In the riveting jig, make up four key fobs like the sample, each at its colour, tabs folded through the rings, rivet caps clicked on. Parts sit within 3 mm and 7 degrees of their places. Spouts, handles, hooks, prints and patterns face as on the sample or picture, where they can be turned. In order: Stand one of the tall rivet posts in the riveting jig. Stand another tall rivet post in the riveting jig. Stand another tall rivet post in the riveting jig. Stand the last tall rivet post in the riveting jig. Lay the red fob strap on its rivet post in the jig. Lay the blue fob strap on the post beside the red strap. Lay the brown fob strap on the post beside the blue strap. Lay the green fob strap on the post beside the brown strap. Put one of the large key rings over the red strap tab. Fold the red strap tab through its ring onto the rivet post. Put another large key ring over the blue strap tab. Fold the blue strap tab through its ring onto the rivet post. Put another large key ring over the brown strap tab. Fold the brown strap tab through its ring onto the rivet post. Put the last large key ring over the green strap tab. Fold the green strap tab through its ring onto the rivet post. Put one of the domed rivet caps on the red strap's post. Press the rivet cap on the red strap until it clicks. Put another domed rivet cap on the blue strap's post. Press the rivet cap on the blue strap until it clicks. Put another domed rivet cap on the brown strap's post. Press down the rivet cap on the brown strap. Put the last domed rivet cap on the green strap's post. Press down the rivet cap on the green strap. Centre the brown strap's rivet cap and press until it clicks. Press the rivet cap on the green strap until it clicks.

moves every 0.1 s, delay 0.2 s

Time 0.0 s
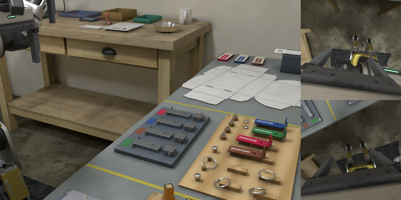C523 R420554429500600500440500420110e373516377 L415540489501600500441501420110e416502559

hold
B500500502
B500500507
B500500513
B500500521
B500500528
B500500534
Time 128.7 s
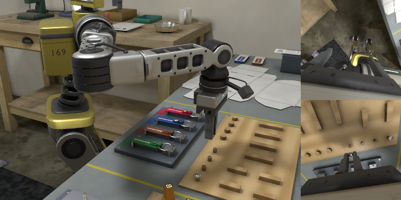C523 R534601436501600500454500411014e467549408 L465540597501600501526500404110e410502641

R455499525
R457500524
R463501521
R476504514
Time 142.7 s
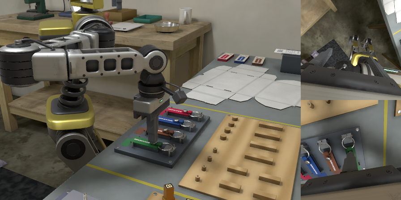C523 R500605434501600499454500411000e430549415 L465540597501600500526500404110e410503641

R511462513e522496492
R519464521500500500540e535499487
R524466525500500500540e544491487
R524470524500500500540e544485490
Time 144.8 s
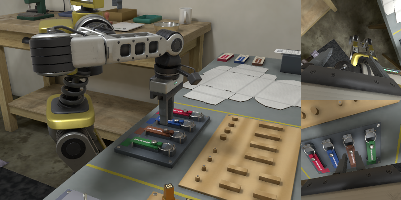C523 R509601449500600500453500411023e449540410 L465540597501600501526500404110e410502641

hold
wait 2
R500504500
R500508500
R500511500
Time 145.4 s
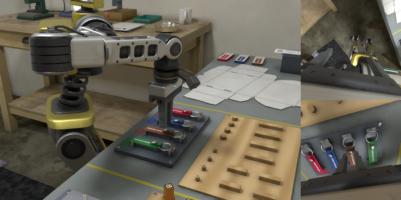C523 R509602450500600500453500412023e449540410 L465540597501600501526500404110e410502641

R501510500
R500507501
R500504500500500499500
hold
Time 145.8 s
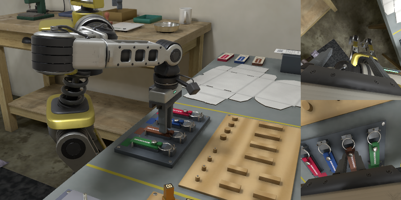C523 R509606450500600500453500411023e450540410 L465540597501600501526500404110e410502641

hold
hold
R500500500500500500486
hold
hold
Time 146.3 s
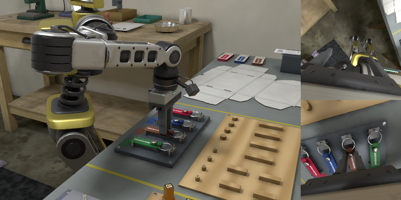C523 R509607450500600500454500411023e449540410 L465540597501600501526500404110e410502641

hold
R500500500500500500495
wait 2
R500497500
R501494500
R501491499e500504500
R502489499
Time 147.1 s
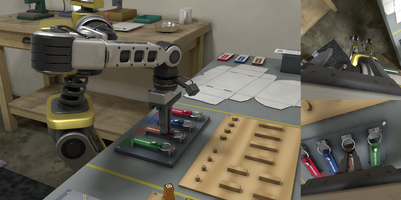C523 R509606450500600500454500411014e449540410 L465540597501600501526500404110e410502641

R501492499
R501496499
hold
hold
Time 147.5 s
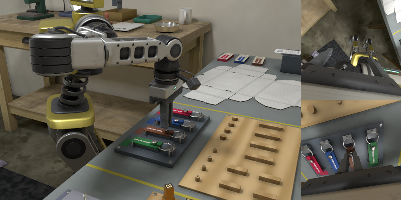C523 R509602449500600500454500411014e449541410 L465540597501600501526501404110e410502641

hold
R499503501
R499505500
R499508500
R500509500
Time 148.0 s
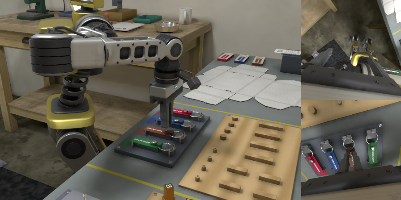C523 R509603449500600500454500411014e449541410 L465540597501600501526500404110e410502641

R500508500
R500506500
R500504500
R500502500500499500510
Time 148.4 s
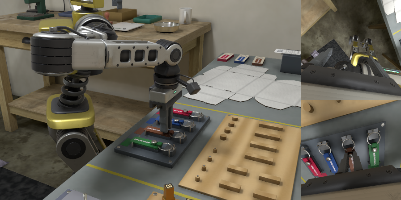C523 R509606449500600500454500411014e449540410 L465540597501600501526500404110e410502641

R500501500500500500506
R500501500
R500500500500500500500
hold
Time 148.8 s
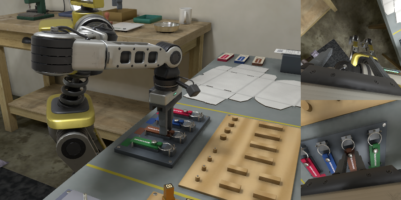C523 R509607449500600500454500411020e450540410 L465540596501600501526500404110e410502641

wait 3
R498496501
R497493501
R498494501
hold
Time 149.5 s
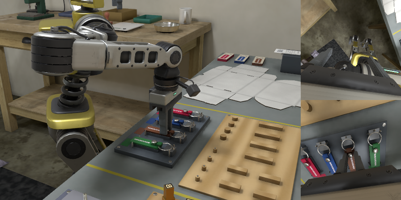C523 R509606449500600500454500411020e449540410 L465540596501600501526500404110e410502641

hold
R500501500500500500480
hold
R500500500
